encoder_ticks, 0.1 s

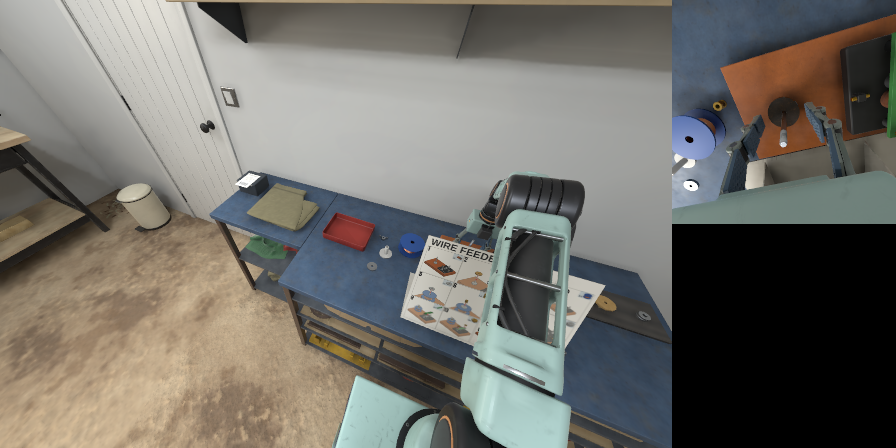R joints 4 64 -11 61 12 54 -14, 673 -102 858, 2 0 -100, -3 -100 0, 72. Torso joints 405. Base. Camera -5 165 1543, 65 26 -71, 37 -93 0
2089,2776,1925,2745,2186,2666,1892,72,405,0,0,2048

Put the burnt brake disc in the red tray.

2090,2787,1926,2747,2187,2650,1890,72,405,0,0,2048
